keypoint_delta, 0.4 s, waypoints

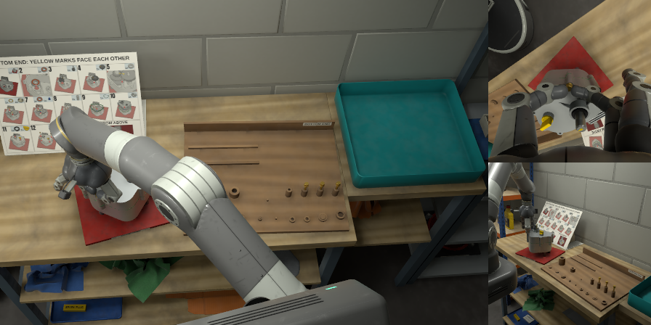R -324 1276 720, 0 100 0, -88 0 47, 4, tips 0 -15 157, 30 101 173, 0 12 160, -30 101 174. Base. Camera 1441, 4 84 54, 100 -4 0

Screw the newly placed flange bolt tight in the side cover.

R501500499507500506493500496t500497500i500504497m500503500r500504498 B500500500
